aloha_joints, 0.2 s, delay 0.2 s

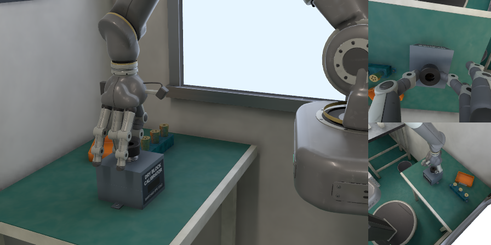R joints 26 34 7 109 -17 43 -109, 544 -181 984, 0 0 -100, 13 99 0, 41, tips 0 -33 175, 30 95 177, 0 32 177, -30 95 176. Torso joints 862. Camera 185 715 1377, 23 -91 -33, -97 -24 -2
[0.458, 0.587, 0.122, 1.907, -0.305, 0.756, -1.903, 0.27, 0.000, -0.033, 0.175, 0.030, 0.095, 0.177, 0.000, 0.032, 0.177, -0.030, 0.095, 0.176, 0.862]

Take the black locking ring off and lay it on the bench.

[0.459, 0.556, 0.126, 1.900, -0.310, 0.801, -1.913, 0.17, 0.000, -0.006, 0.166, 0.030, 0.095, 0.177, 0.000, -0.008, 0.161, -0.030, 0.095, 0.176, 0.862]
